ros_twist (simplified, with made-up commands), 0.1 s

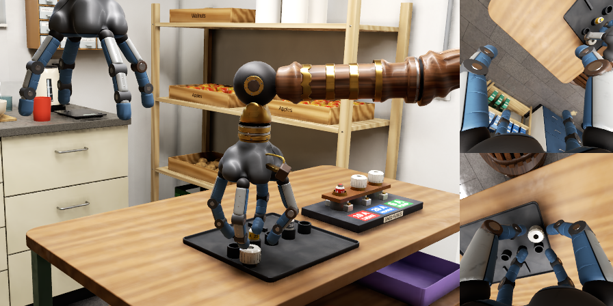R 554 47 921, -1 0 -100, 86 50 -1, 64, tips 0 -42 179, 42 0 179, 0 42 179, -42 0 179. L 684 307 1169, 0 0 -100, 0 -100 0, 195, tips 0 110 179, 110 0 179, 0 -110 179, -110 0 179. Base. Camera -168 723 1283, 74 -64 -21, -64 -76 3

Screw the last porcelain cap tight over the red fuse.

right_twist: {linear: {x: -0.001, y: -0.007, z: -0.038}, angular: {x: 0.00, y: 0.00, z: 0.00}}
right_gripper: {position: 0.058}
right_thumb: {thumb_x: 0.000, thumb_y: 0.048, thumb_z: -0.006}
right_index: {index_x: -0.041, index_y: -0.001, index_z: 0.000}
right_middle: {middle_x: 0.000, middle_y: -0.052, middle_z: 0.000}
right_ring: {ring_x: 0.053, ring_y: 0.001, ring_z: -0.001}
left_twist: {linear: {x: 0.000, y: 0.000, z: 0.000}, angular: {x: 0.00, y: 0.00, z: 0.00}}
left_gripper: {position: 0.195}
left_thumb: {thumb_x: 0.000, thumb_y: 0.000, thumb_z: 0.000}
left_index: {index_x: 0.000, index_y: 0.000, index_z: 0.000}
left_middle: {middle_x: 0.000, middle_y: 0.000, middle_z: 0.000}
left_ring: {ring_x: 0.000, ring_y: 0.000, ring_z: 0.000}
cmd_vel: {linear: {x: 0.000, y: 0.000}, angular: {z: 0.00}}
